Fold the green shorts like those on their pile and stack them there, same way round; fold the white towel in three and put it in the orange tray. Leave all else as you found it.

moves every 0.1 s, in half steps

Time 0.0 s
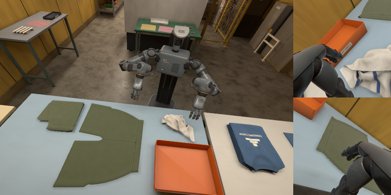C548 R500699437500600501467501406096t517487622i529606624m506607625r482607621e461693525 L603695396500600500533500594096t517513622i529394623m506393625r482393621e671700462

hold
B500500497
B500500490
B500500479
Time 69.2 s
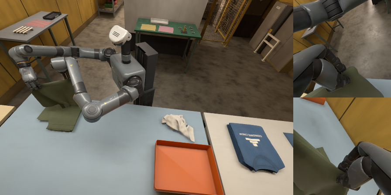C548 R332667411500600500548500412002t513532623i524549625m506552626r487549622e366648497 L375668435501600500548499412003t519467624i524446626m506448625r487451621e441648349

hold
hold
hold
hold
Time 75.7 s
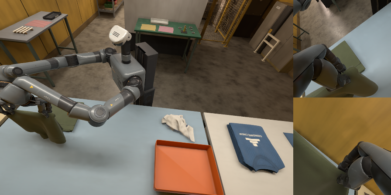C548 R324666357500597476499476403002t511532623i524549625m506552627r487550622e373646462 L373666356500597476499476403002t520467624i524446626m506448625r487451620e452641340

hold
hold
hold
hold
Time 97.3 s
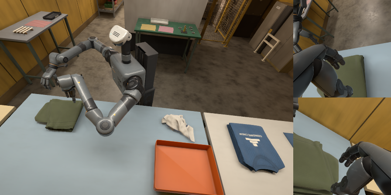C548 R332692439498597477464478409055t517511624i527583625m506583625r484583621e390650547 L384687405500598482554485417055t516489623i527417624m506417624r484418621e458663337

R509480494509514497500 L506482444506468502500
R507480493508514498500 L506484444506468502500
R507482490508514498500 L506484444506468502500
R509482490508514498500 L505484446505468503500
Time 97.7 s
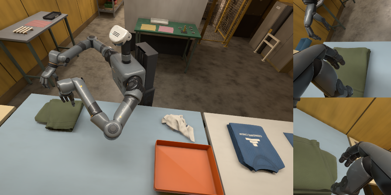C548 R333688438498599484454485412055t517511624i527583625m506583625r484583621e388648546 L386683393502599487573490432055t516489623i527417624m506417624r484418621e468662332

R508484491507514497500 L504486447507468504500
R507486490507514497500 L504486447508468503500
R507486490509514497500 L506488448506470502500
R507486490509514497500 L506490448505470503500
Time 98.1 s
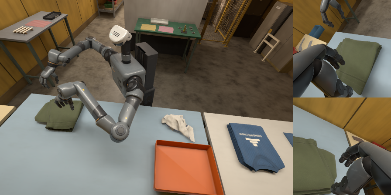C548 R335684436499600490444491417055t517511624i527583625m506583625r484583621e386649543 L387680381502600492587495451055t516489623i527417624m506417624r484418621e478661329

R507488490508514498500 L505492450505468503500
R508488491508514498500 L506492451506468502500
R508490491508514498500 L505494453508468503500
R508490491508514498500 L506494456507468504500
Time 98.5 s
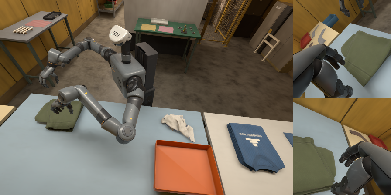C548 R336682434499600497436497424055t517511624i527583625m506583625r484583621e383650539 L388679371501600498596499473055t516489623i527417624m506417624r484418621e486660327

R510492492507514497500 L507498457505468503500
R510492492506514499500 L509498458503468502500
R510492492503514499500 L508500462502468501500
R511494495501514498500 L508500462500468500500
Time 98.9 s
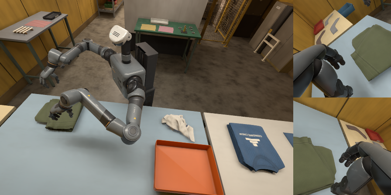C548 R339680433500600500428500431055t517511624i527583625m506583625r484583621e380650536 L390679362499600501600501497055t516489623i527417624m506417624r484418621e493659327

R511494498500514500500 L508500462500468500500
R512494496500512500500 L509500465500468500500
R513494495500512500500 L511500466500468500500
R513496495500514500500 L510500468500468500500
